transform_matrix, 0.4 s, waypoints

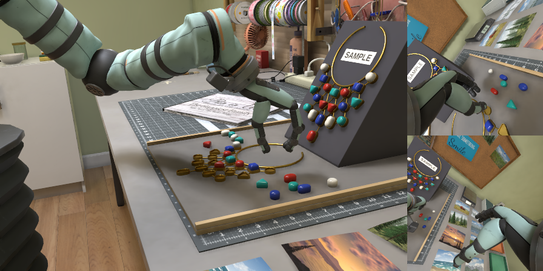R 464 56 325, 0 0 -100, 100 0 0, 81, tips 13 -10 103, 18 89 104, 3 90 105. L 526 237 63, 0 1 -100, -98 -18 0, 23, tips 13 -22 105, 18 -57 105, 4 -57 105. Camera 485 -395 286, -11 95 -30, 99 10 -7
right matrix: 0.000 1.000 -0.002 0.464 1.000 0.000 -0.002 0.056 -0.002 -0.002 -1.000 0.325; gripper: 0.081; thumb: 0.013 -0.010 0.103; index: 0.018 0.089 0.104; middle: 0.003 0.090 0.105
left matrix: 0.176 -0.984 0.000 0.526 -0.984 -0.176 0.005 0.237 -0.005 -0.001 -1.000 0.063; gripper: 0.023; thumb: 0.013 -0.022 0.105; index: 0.018 -0.057 0.105; middle: 0.004 -0.057 0.105

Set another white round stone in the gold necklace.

right matrix: 0.000 1.000 -0.003 0.464 1.000 0.000 -0.002 0.056 -0.002 -0.003 -1.000 0.325
left matrix: -0.298 -0.954 0.005 0.602 -0.954 0.298 0.001 0.193 -0.003 -0.004 -1.000 0.054; gripper: 0.022; middle: 0.004 -0.056 0.105
